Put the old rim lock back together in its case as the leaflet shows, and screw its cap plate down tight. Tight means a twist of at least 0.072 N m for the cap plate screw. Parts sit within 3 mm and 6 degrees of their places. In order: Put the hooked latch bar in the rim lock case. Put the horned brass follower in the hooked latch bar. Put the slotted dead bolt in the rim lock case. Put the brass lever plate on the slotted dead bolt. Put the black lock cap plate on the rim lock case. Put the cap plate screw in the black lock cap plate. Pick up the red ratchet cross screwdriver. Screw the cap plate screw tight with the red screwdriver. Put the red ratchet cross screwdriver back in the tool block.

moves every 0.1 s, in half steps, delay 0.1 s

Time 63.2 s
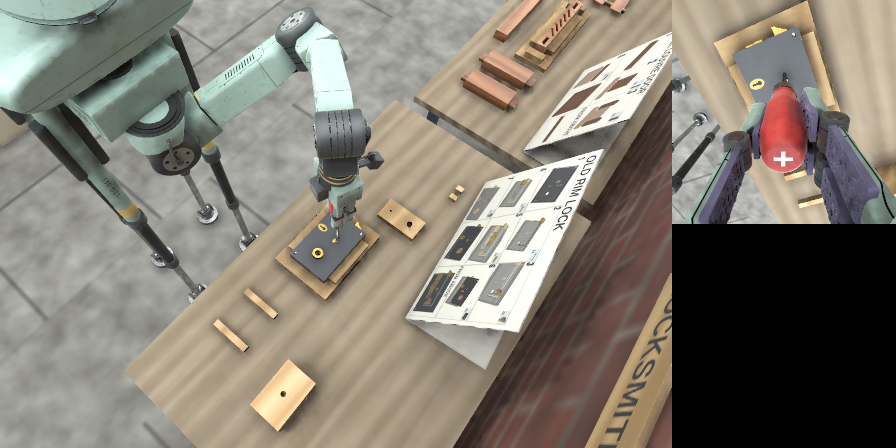C564 R504687348502600502537501407026e487657430

R501504496498612500500e499504506
R501504496498612500500e501508506
R501504496498612500500e499506506
R498504498500612500500e499506506
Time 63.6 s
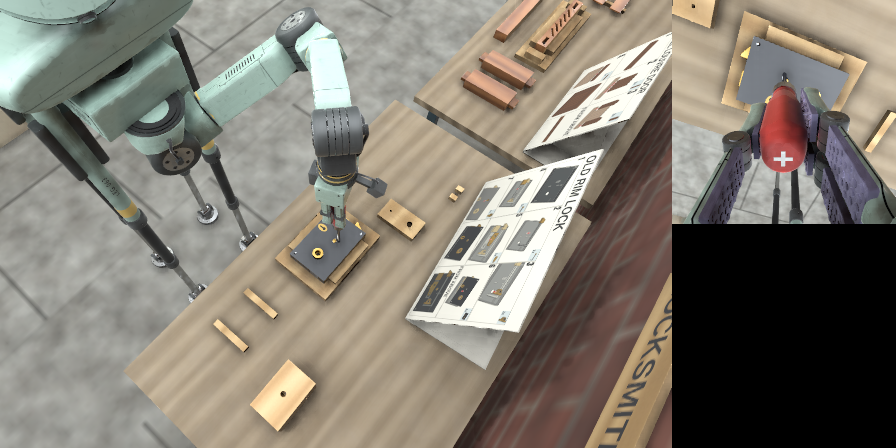C564 R504687348503600500458501409026e487658431

R498504498500612500500e504510503
R498504498500614500500e501506504
R498504498500612502500e495498505
R498504500500612502500e500504502
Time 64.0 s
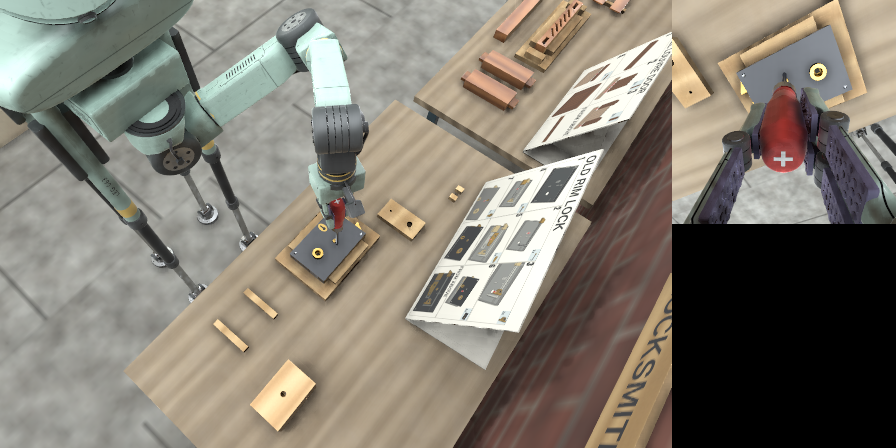C564 R504687347503600498405502469026e487659432

R496504499500612502500e500502502
R496504499500612502500e498496502
R498504500500614500500e502504498
R498504502500614500500e502502498
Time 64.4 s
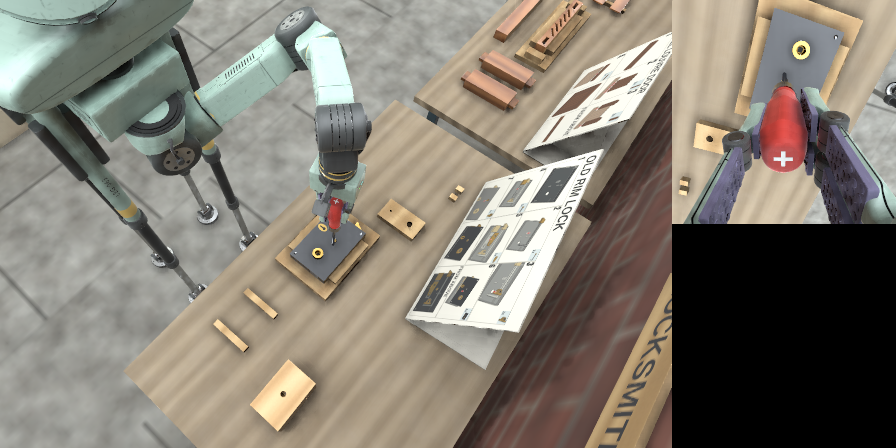C564 R504687347500600497412501548026e487658432

R498504502502612500500e505504495
R498504502502612500500e503500494
R500504502502614502500e499494496
R499504504502610502500e503500494
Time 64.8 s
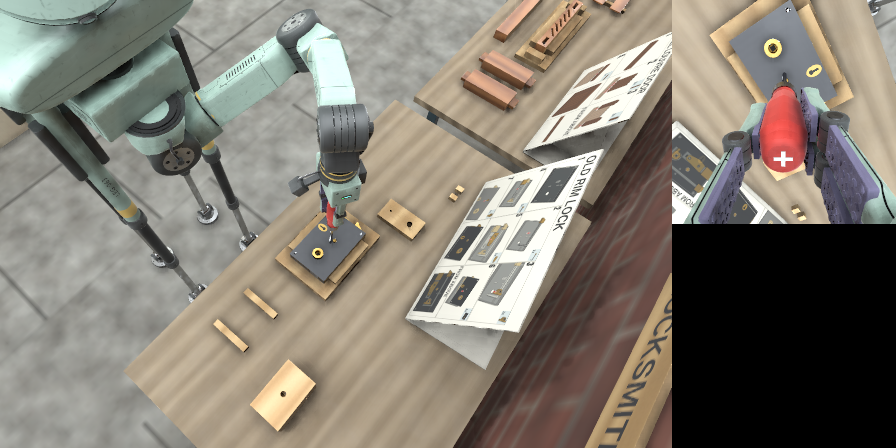C564 R503687348498600498475502597026e488659431

R499504504502614500500e503500494
R502504502502612500500e498492498
R502504502502610500500e505504495
R502504502500608500500e507510493
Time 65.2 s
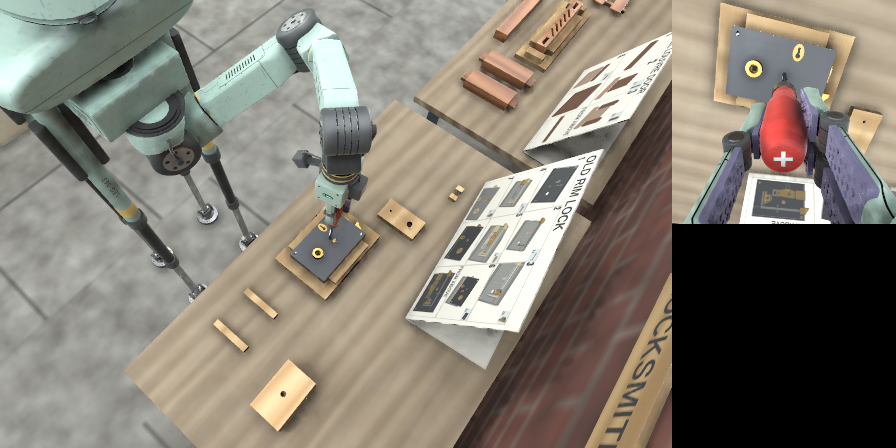C564 R503687348497600501554501584026e488658431

R502504500500590500500e503502496
R502504500500570498500
R502504500502538498500
hold
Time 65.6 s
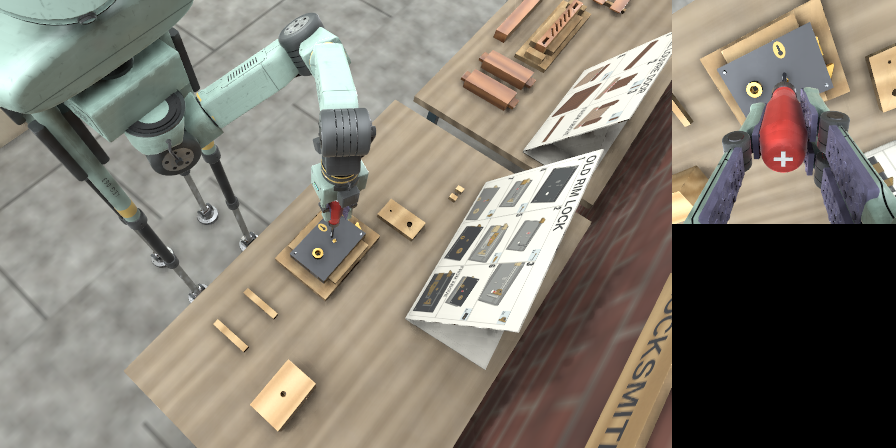C564 R504687349498600502592501539026e489660430

R502504500500502500500
hold
hold
R500494500
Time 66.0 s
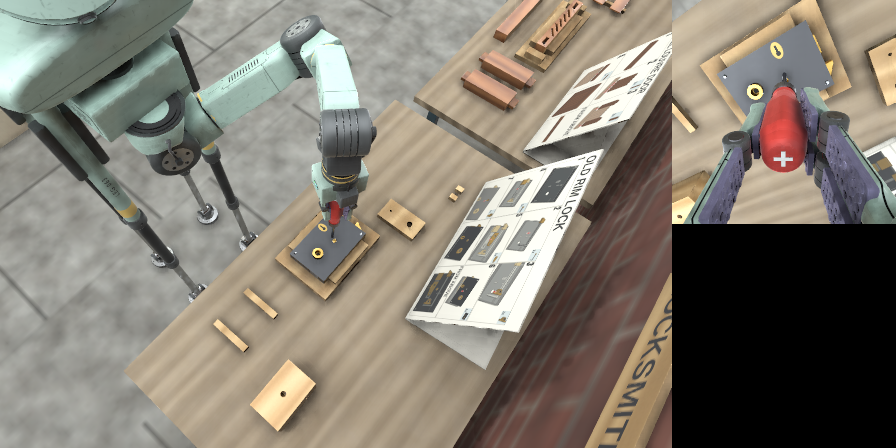C564 R504687349497600502593502536026e489661429

R500486500
R500478500
R500476500500496500500
R500484500500474498500
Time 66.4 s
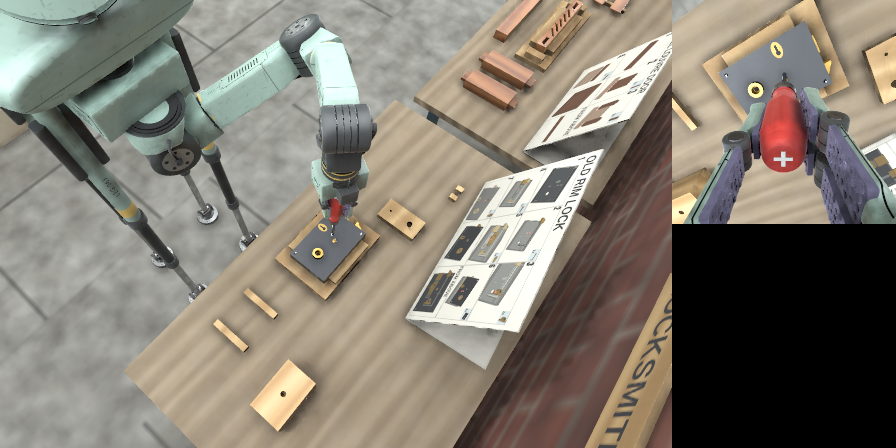C564 R504684349498600502593501537026e489660429

R498494500500448498500e480470509
R498500498498420500500
R500500498498400500500
R500500498498390498500e478472513
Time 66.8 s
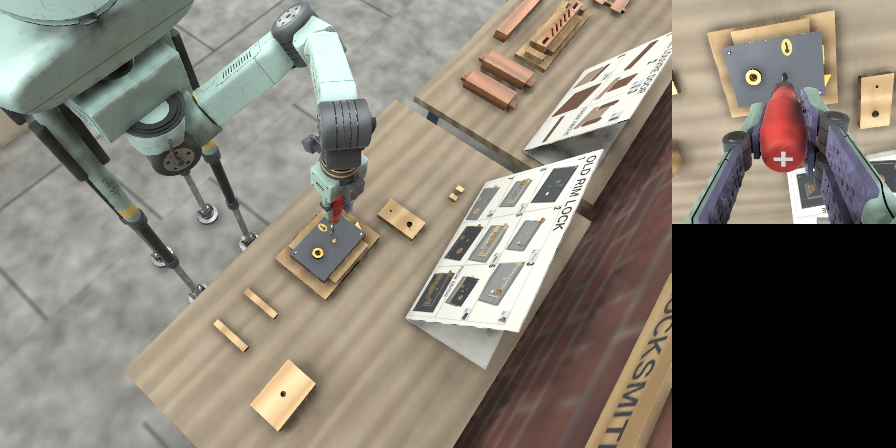C564 R504683348498600501568501574026e486654430

R500500498498390498500e484482510
R500500500498388498500e491492507
R500500500500390498500e500502502
R502500500500390498500e504506499
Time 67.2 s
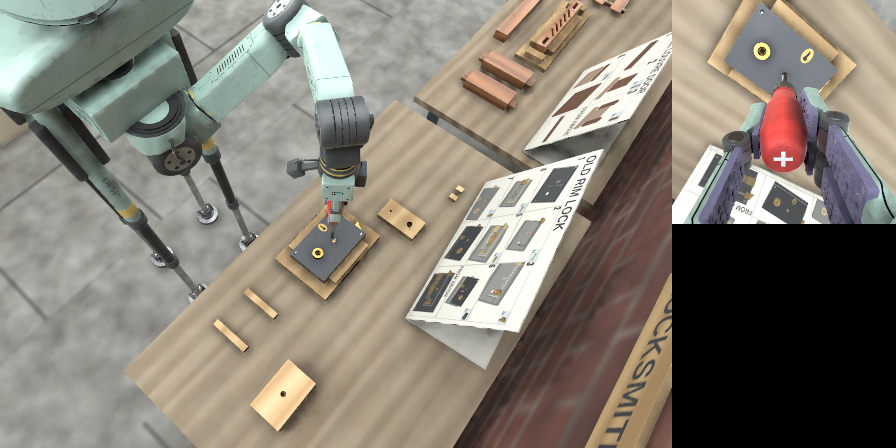C564 R504683348500600499493501600026e482649432

R502500498500388498500e502500498
R500500500500386498500e501496496
R500500500502388498500e505502495
R500500500502388498500e501496494
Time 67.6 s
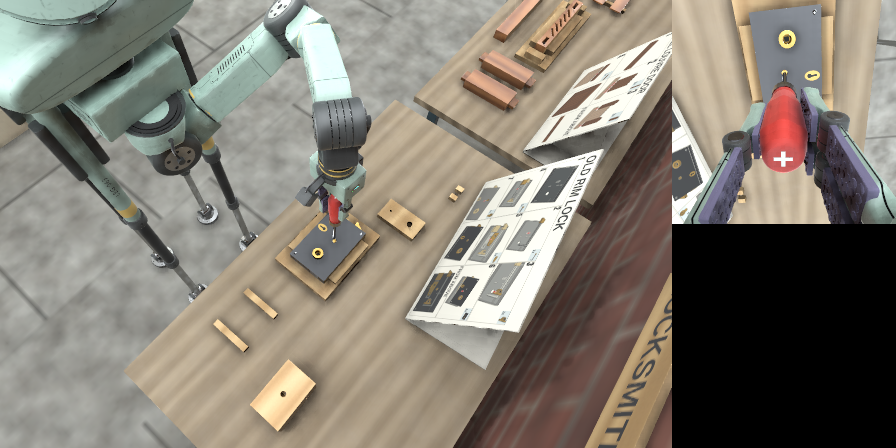C564 R504683348501600500423501563026e482650431

R500498500500388500500e499494496
R500498500500386500500e503502496
R500500500500390500500e500498498
R500500500500390500500e498496500
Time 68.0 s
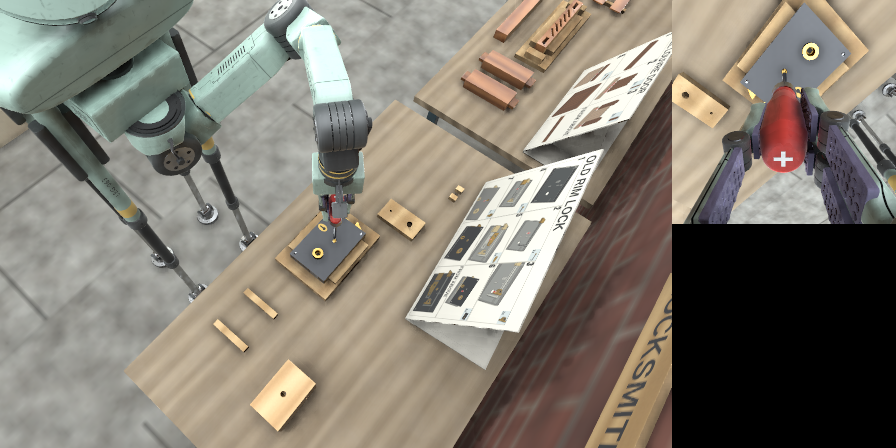C564 R504683348501600502401501486026e483649430

R500498500500390500500e502502500
R500500500500388500500e500500500
R500500500500386500500e498498502
R500500500500388500500e502504502
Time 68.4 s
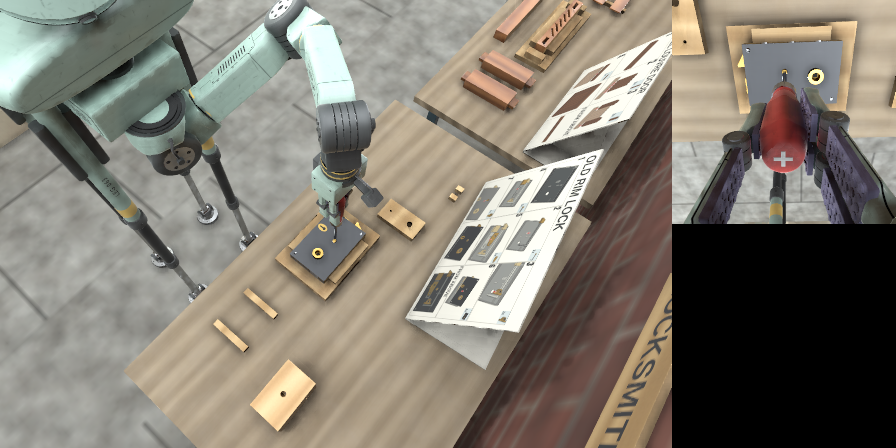C564 R504683348499600502442501418026e483649430

R500500500500390500500e504508501
R500500500500386500500e497498504
R500498500500386500500e497498504
R500498500500386500500e499504504
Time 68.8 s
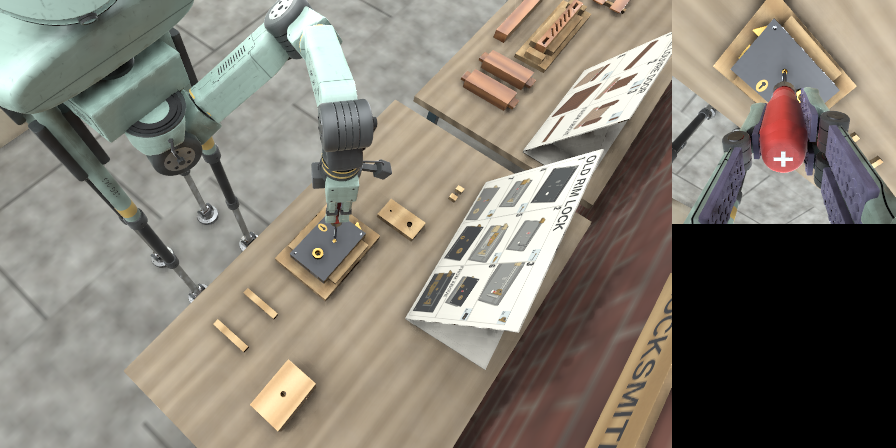C564 R504683348498600501520501402026e483649431

R500500500500388500500e500504502
R500500500500386500500e499502504
R500498500500392500500e499502504
R500500500500410500500e497500504
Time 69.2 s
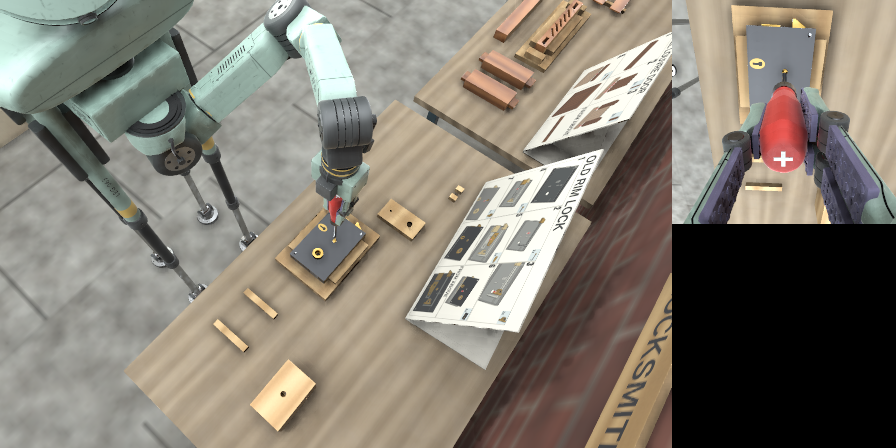C564 R504683348498600499585501448026e482650431

R500500500500432500500e500502502
R500500500500462500500
hold
R500500500500498500500
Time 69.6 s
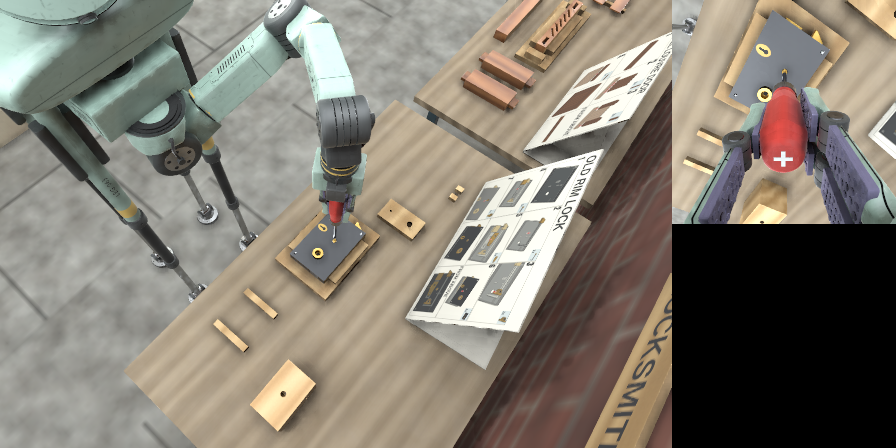C564 R504683348499600498599501486026e482650432

hold
hold
R500502500500498500500
R500506500
R500510500500498502500
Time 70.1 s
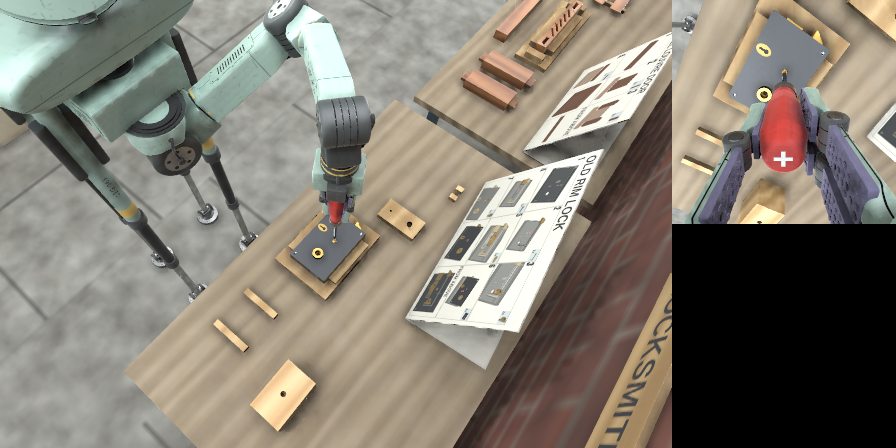C564 R504684348499600498599501488026e482650432

R500512500
R500512500
R500514500500504500500
R498514500500526500500e514524500
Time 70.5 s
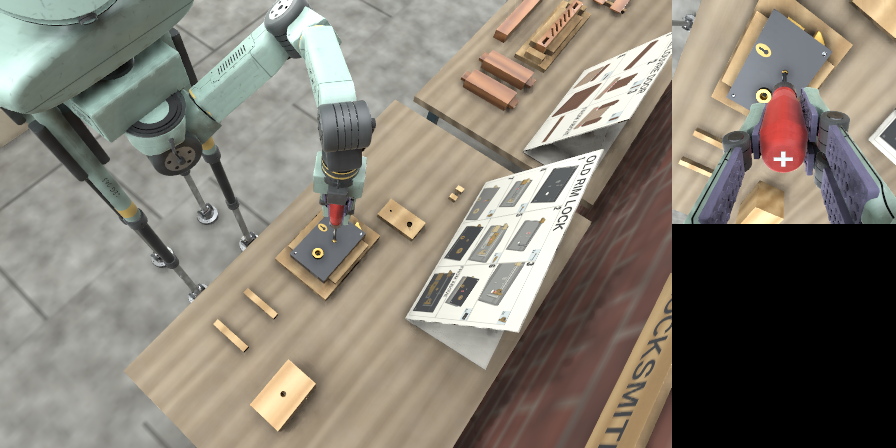C564 R504686348499600498599501488026e482651433

R498514500500552500500e523536495
R500514500502580502500e530546490
R502514500502600502500e522534491
R500514500502610502500e511518496
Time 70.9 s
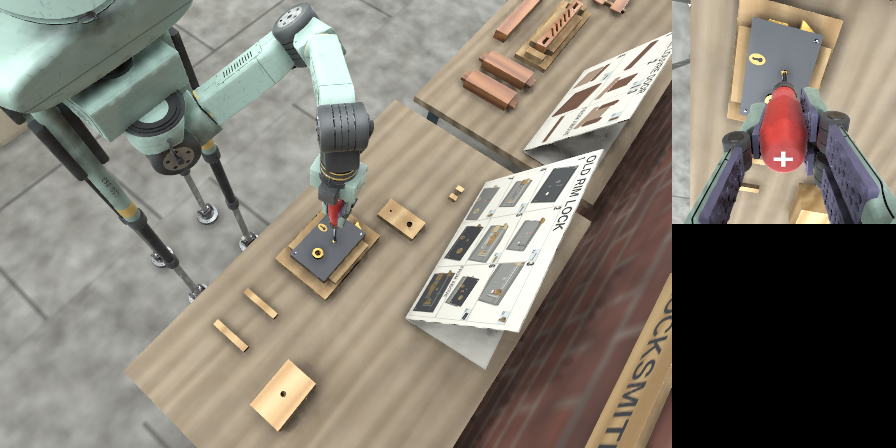C564 R504686348499600499585500448026e486656431

R500514500502616502500e502504498
R500514500502614502500e500500498
R500514502502614502500e507510497
R500514502500614500500e504508499
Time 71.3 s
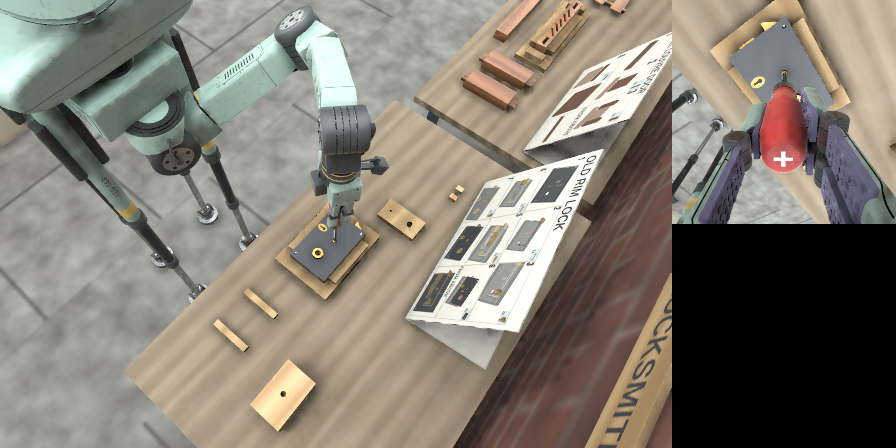C564 R504686348498600500520501402026e487657430

R500514500502614502500e498498502
R502514500502612502500e500500498
R502514500502612500500e500502502
R502514500500616500500e504510501
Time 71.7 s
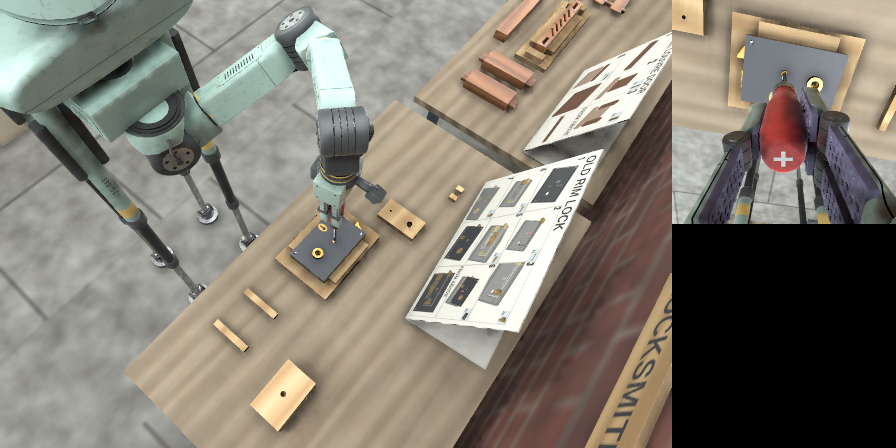C564 R504686348499600502442501419026e487657430

R502514500500612500500e504508503
R502514500502612500500e501504504
R502514500502612500500e504510503
R502514500500616500500e499508506
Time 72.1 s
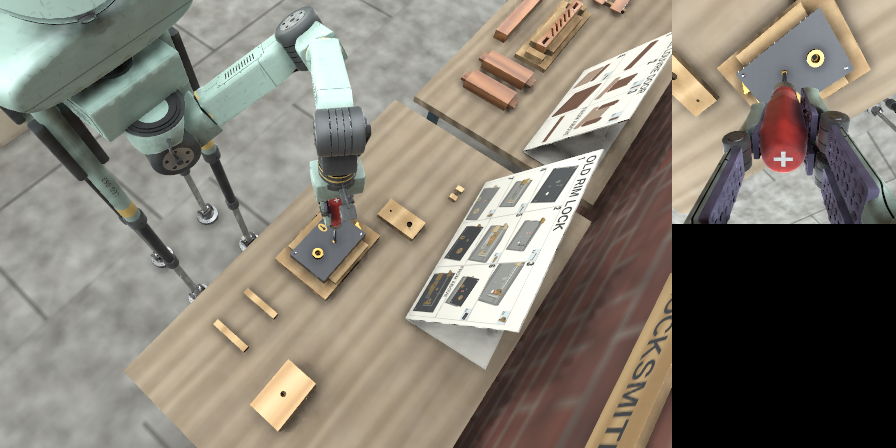C564 R504686348501600502401501487026e487657430

R502514500500614502500e495500507
R502514498500612500500e499506506
R502514498502612500500e501506506
R502514498502616500500e503510505
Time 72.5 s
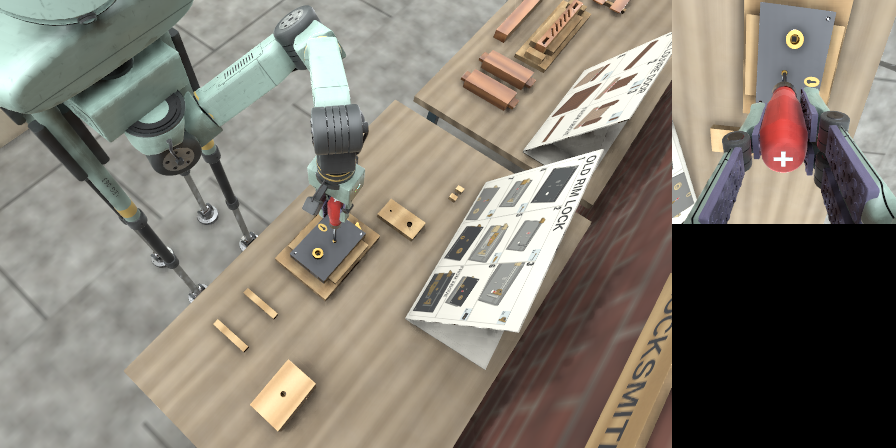C564 R504686348503600501423502564026e487657431

R502514500500614502500e501510506
R500514500500612502500e501510506
R500514498500614500500e505516505
R500514498502614500500e504510503
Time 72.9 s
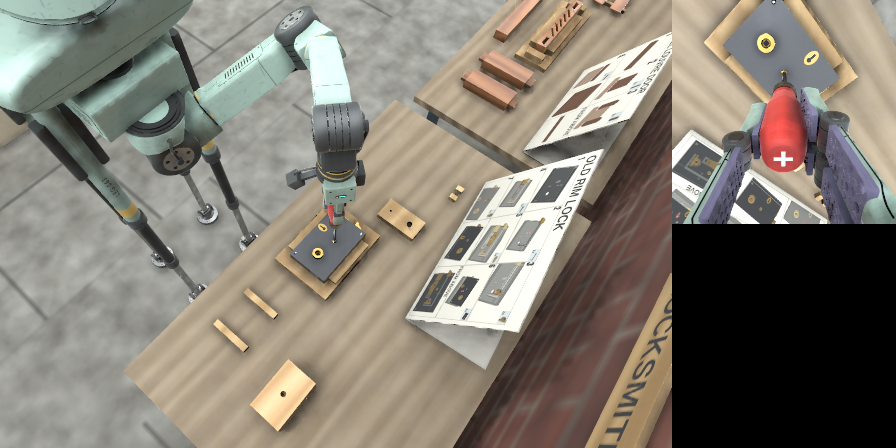C564 R504686348503600499493501600026e487658432

R500514498502616502500e497500506
R500514498500616502500e501508504
R500514500500608502500e517534496
R500514498502594502500e519536493
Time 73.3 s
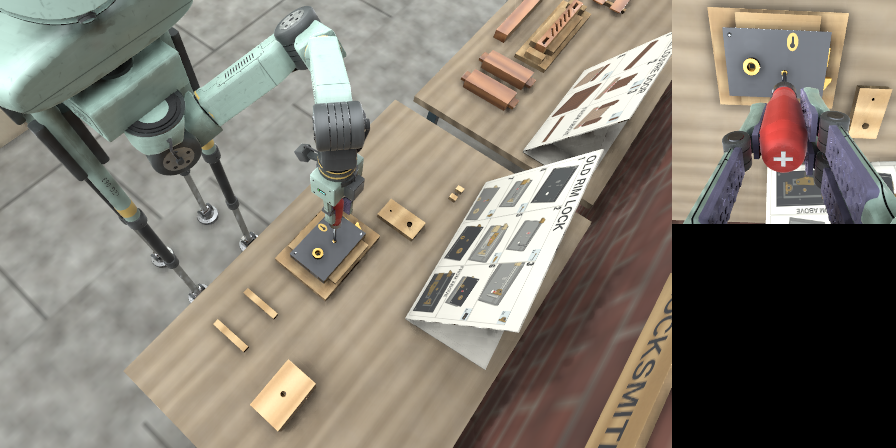C564 R504686348502600498569501572026e487658432

R500514498502570502500e504508501
R500514500500540502500e495496505
hold
hold
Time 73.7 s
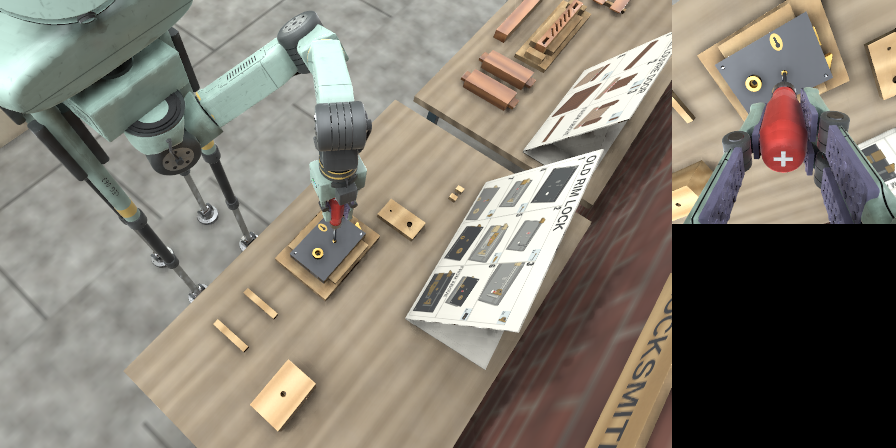C564 R504686348501600497593500538026e488660431

hold
R500514498502474502500
R500514500500446502500
R500514500500418502500
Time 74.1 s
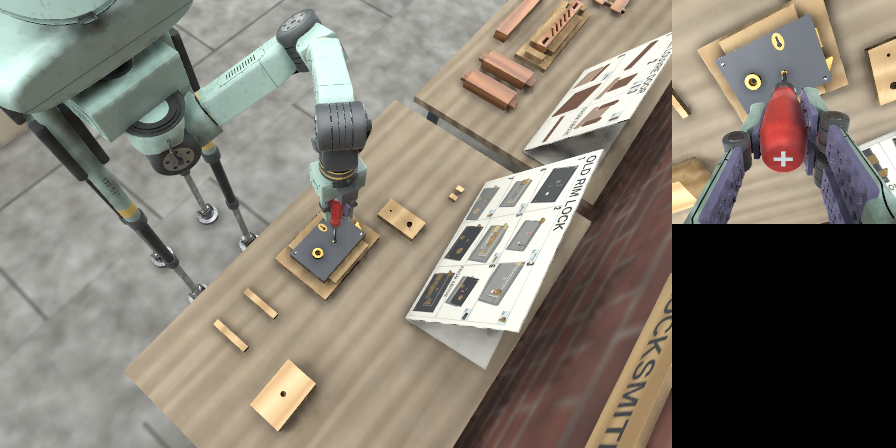C564 R504686348501600498587500549026e488659431

R500514500500398502500e470454512
R500514498500386502500e474462508
R500514500500384502500e490484500
R502514500500384502500e500500498
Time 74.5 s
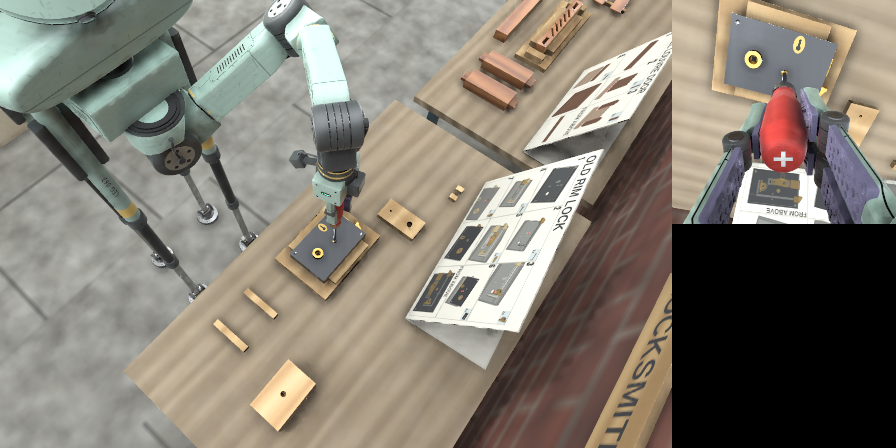C564 R504686348502600498532501595026e482651433

R502514500500384502500e506508499
R500514500500382502500e502502498
R500514500500384502500e500500498
R500514500500386502500e505506497
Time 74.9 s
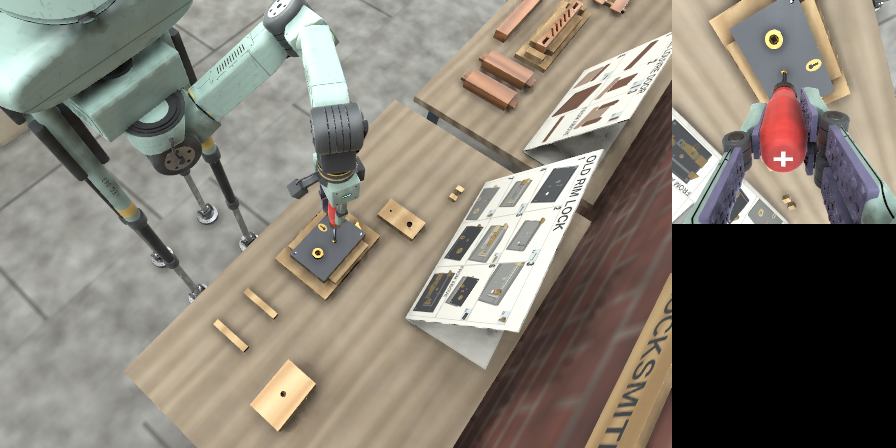C564 R504686348503600500451501587026e482650433

R500514498500386502500e502502498
R500514498500382502500e502500498
R500514500500386500500e507508497
R500514500500384500500e502504500
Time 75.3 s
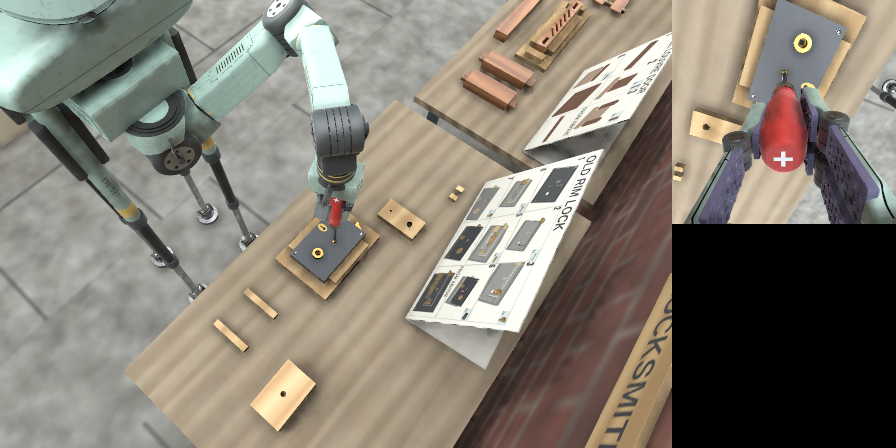C564 R504686348502600502402501522026e482649432

R502514500500386502500e500502500
R502514500500384502500e506508499
R502514498500384502500e504506501
R500514498502382500500e502502498
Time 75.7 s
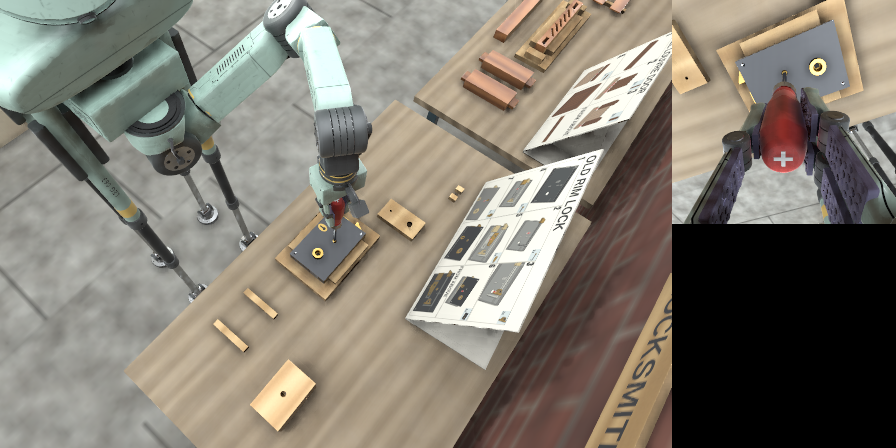C564 R504686348500600502418501443026e482650431

R500514500502384500500e504510503
R500514500500384500500e499504506
R502514500500386502500e497500506
R500514500502384502500e503508505
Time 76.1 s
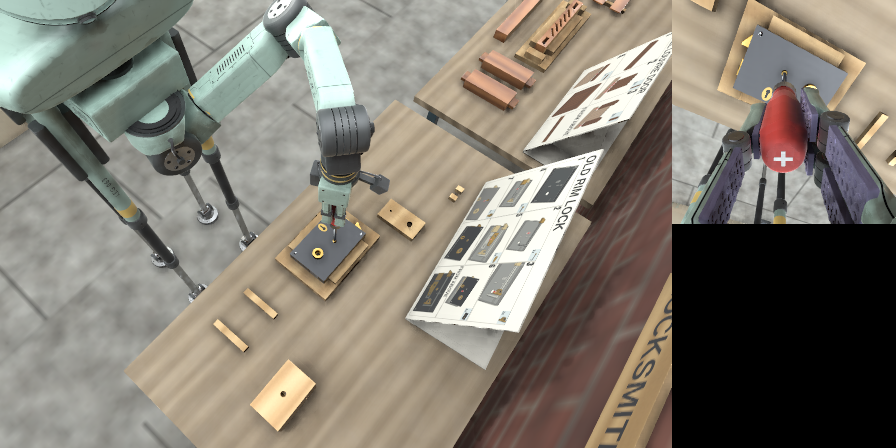C564 R504686348498600501487500401026e482650431

R500514500502384502500e508516503
R500514500502386502500e499504506
R500514500502388502500e499506506
R500514500502404502500e501506504
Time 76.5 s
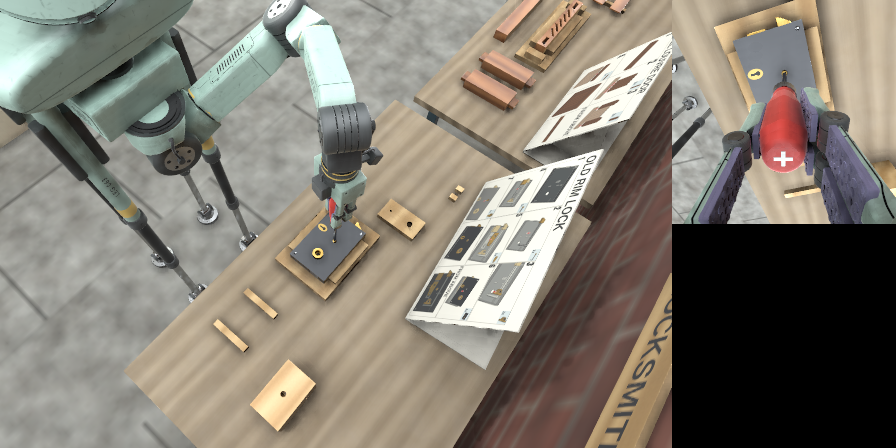C564 R504686348498600499565500424026e482650432

R500514500502430502500e503508505
R500514500502484502500e510516502
R500514500502536502500
R500514500502578502500
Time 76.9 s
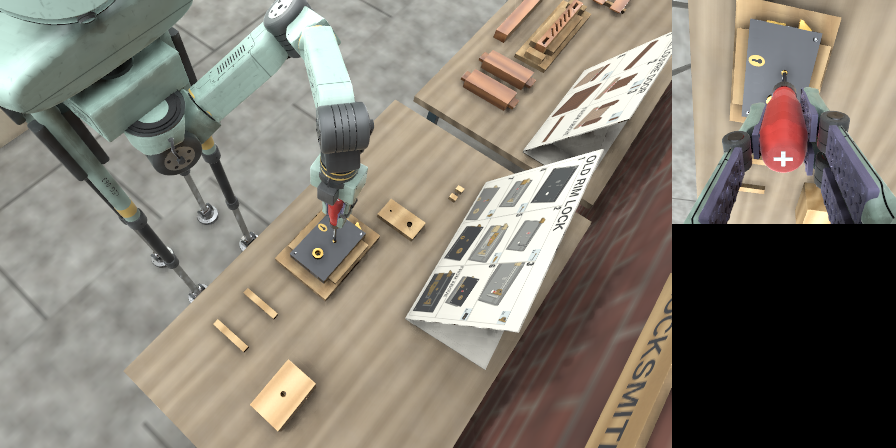C564 R504686348499600499585500448026e482651433

R500514500502604502500
R500514502500614502500e521534493
R502514502502614502500e506510499
R500514500502616502500e504508499
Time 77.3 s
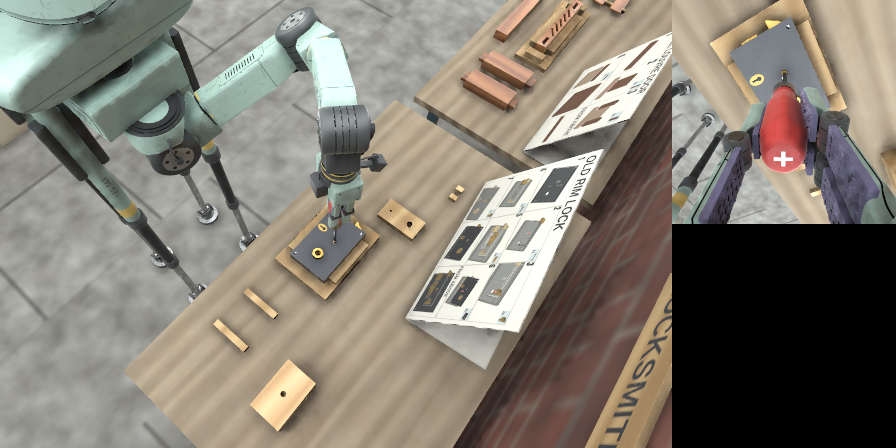C564 R504686348498600500529500404026e487657430

R500514500502616500500e503504496
R500514500502618500500e504508499
R502514500502616502500e502506502
R502514500502614502500e497498504
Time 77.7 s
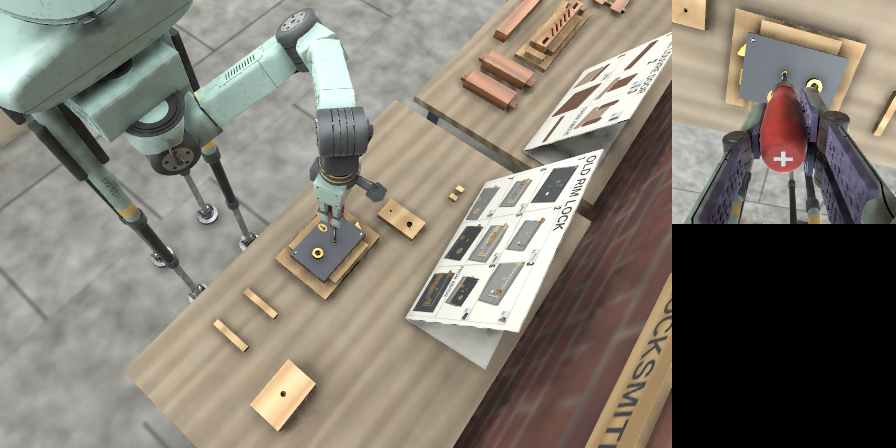C564 R504686348499600502448501415026e488658430

R502514500500616500500e499504504
R500514500500616500500e501508504
R502514500502616500500e501506504
R502514500502618500500e499504506
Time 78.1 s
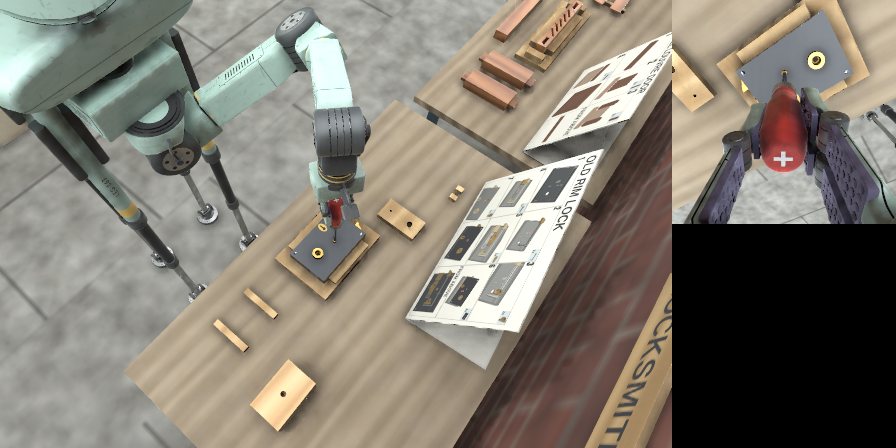C564 R504686348501600502402502481026e487657430

R502514500500616502500e499504508
R502514500500614502500e499506508
R502514498502616500500e503512505
R502514498502618500500e501510504
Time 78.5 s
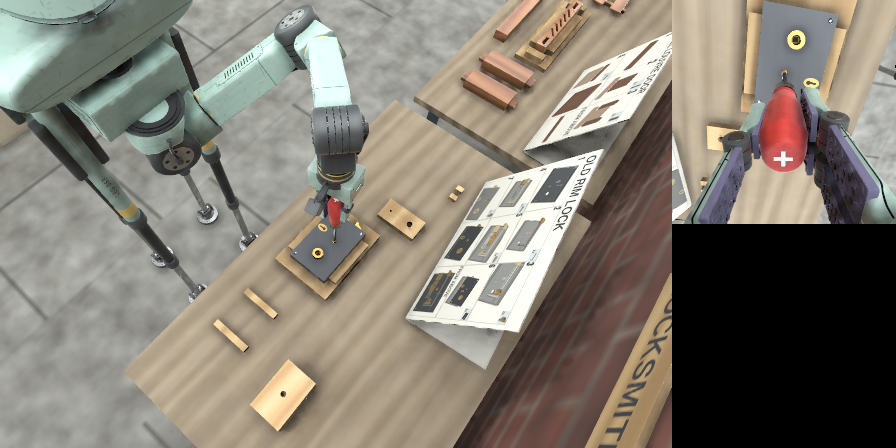C564 R504686348502600501420502560026e487657431

R502514498502616502500e503512505
R502514500500618502500e501510506
R500514498500618500500e497502510
R500514498500614500500e501508506
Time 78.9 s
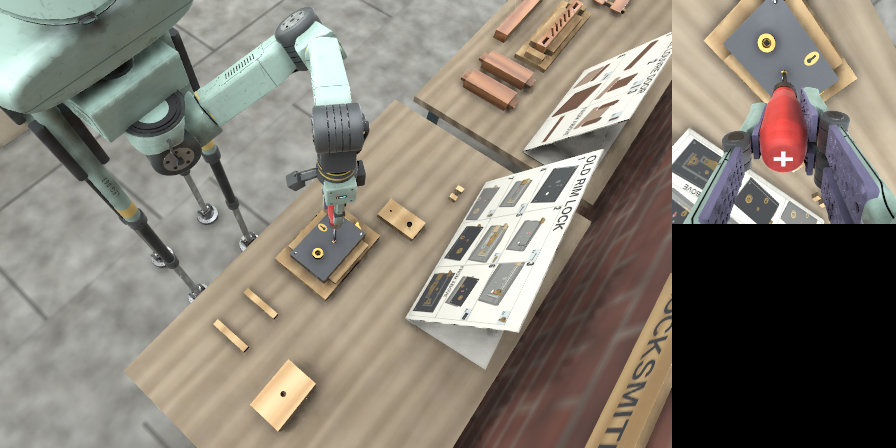C564 R504686348502600499492501600026e487658431

R500514498500614500500e504512503
R500514498502616502500e504510503
R500514498500612502500e506514501
R500514500500596502500e512526498
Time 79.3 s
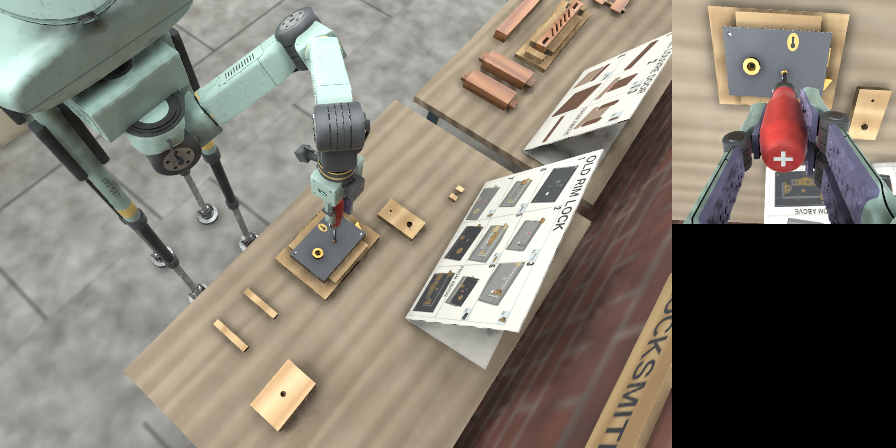C564 R504686348501600498568501574026e487658432

R500514500500572502500
R500514498502540502500
hold
hold
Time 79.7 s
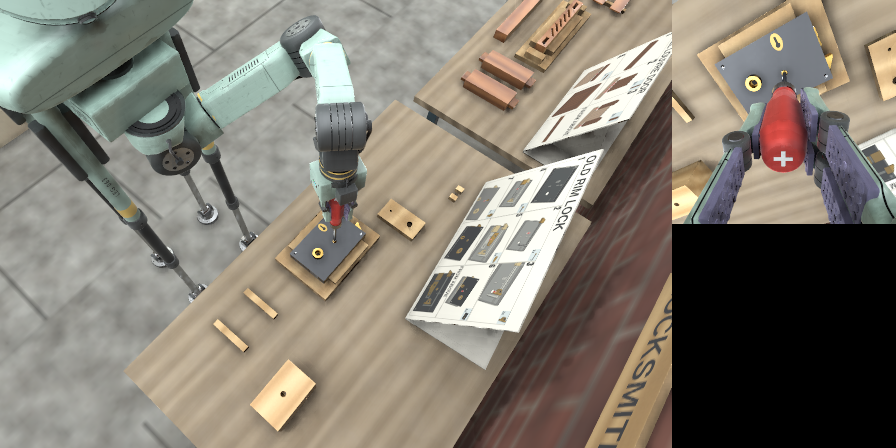C564 R504686348501600498592500538026e489662431

R500514500500500502500
R500514500500496502500
R500514500500476502500
R500514500500448502500
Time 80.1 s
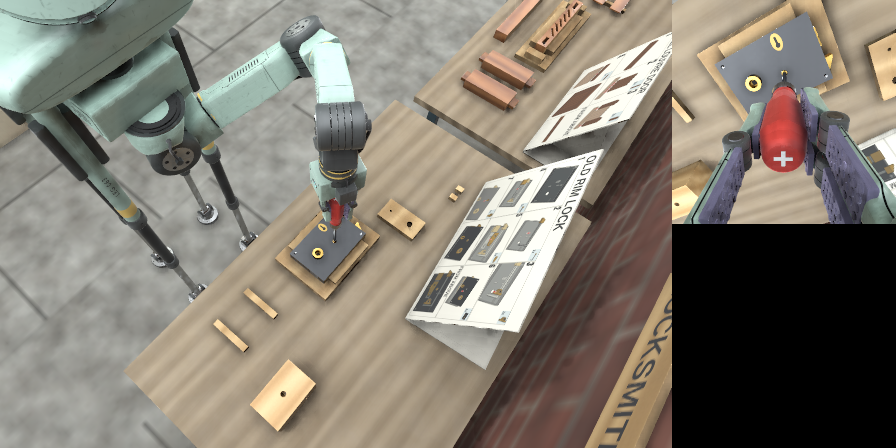C564 R504686348501600497591500541026e489662431

R500514500500418502500
R500514498500398502500e472456514
R500514498502388502500e466446511
R502514500500386502500e481472505
